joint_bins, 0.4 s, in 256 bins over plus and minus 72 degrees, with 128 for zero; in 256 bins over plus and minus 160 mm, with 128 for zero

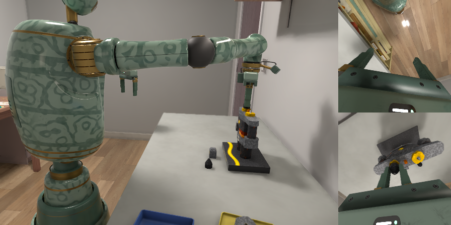R joints 103 41 -92 54 -125 115 24, 605 -390 223, 0 0 -100, -75 -66 0, 25. L joints 103 56 -96 128 125 -105 114, 382 220 183, 0 0 -100, -15 99 0, 110. Torso joints 329. Base. Camera -141 -972 422, 53 80 -26, 84 -55 2

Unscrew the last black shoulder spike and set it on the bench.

132 127 119 127 137 123 47 44 128 128 128 128 128 128 128 255 128 128 128 128
